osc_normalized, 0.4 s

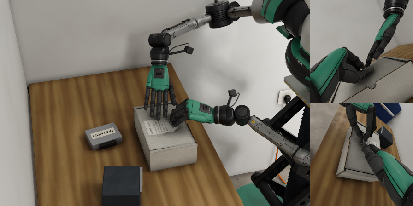R 505 -209 87, -1 -3 -100, 39 92 -3, 29, tips 55 104 74, 27 144 97, 4 153 103, -18 145 98, -40 123 85. L 506 -90 112, 61 -43 -66, -65 20 -73, 0, tips 14 -41 123, 19 -52 125, 2 -50 125, -12 -47 120, -27 -49 110. Base. Camera 968 1063 1133, -25 -75 -61, -94 33 -1

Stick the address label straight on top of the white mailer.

[-0.015, 0.001, -0.110, 0.000, 0.000, 0.000, 0.39, 0.000, 0.000, 0.000, 0.000, 0.000, 0.000, 0.000, 0.000, 0.000, 0.000, 0.000, 0.000, 0.000, 0.000, 0.000, 0.000, 0.000, 0.000, 0.000, 0.000, 0.000, 1.00, 0.000, 0.000, 0.000, 0.000, 0.000, 0.000, 0.000, 0.000, 0.000, 0.000, 0.000, 0.000, 0.000, 0.000, 0.000, 0.000, 0.000, 0.000]
